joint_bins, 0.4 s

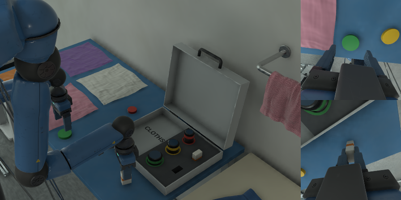R joints 1 -18 117 0 -98 15, 322 -219 56, 1 0 -100, -27 -96 0, 19. L joints -20 -26 125 0 -99 19, 261 153 72, 0 0 -100, 0 -100 0, 76. Torso joints 741. Base. Camera -222 -1116 1198, 47 64 -61, 81 -59 0

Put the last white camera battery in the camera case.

132 140 150 128 92 118 37 128 128 128 128 128 128 207 128 128 128 128
